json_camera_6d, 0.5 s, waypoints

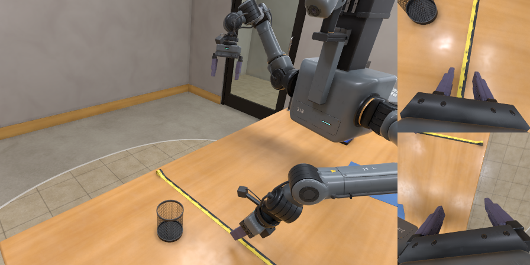R 112 -244 1078, -12 95 28, -91 -21 34, 94. L 129 299 776, -40 58 71, 71 -30 64, 44. Base. Camera 669, 6 -88 -48
{"right": {"position": [0.112, -0.244, 1.078], "rotation": [-0.387, 0.216, -0.896, -0.915, -0.212, 0.343], "gripper": 0.094}, "left": {"position": [0.129, 0.299, 0.776], "rotation": [-0.577, -0.762, 0.294, 0.714, -0.295, 0.635], "gripper": 0.044}, "base": [0.000, 0.000, 0.000]}

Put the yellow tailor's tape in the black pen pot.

{"right": {"position": [0.112, -0.244, 1.078], "rotation": [-0.387, 0.216, -0.897, -0.915, -0.212, 0.343], "gripper": 0.094}, "left": {"position": [0.127, 0.326, 0.790], "rotation": [-0.577, -0.762, 0.294, 0.713, -0.295, 0.636], "gripper": 0.044}, "base": [0.000, 0.000, 0.000]}
